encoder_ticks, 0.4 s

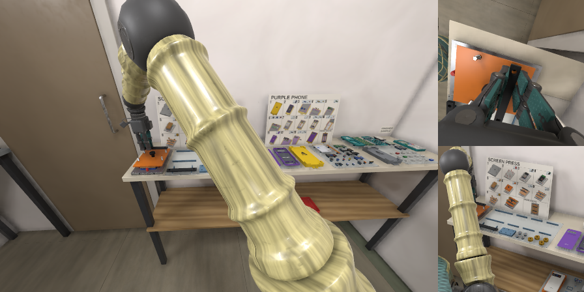R joints 140 -9 -1 74 8 -65 123, 881 -119 75, 0 0 -100, 85 -52 0, 18. Torso joints 408. Base. Head -35 28. Camera 125 -52 432, 72 -50 -48, -57 -82 0
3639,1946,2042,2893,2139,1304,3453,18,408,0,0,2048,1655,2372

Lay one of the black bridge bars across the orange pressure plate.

3638,1946,2041,2894,2139,1307,3452,10,408,0,0,2048,1655,2372
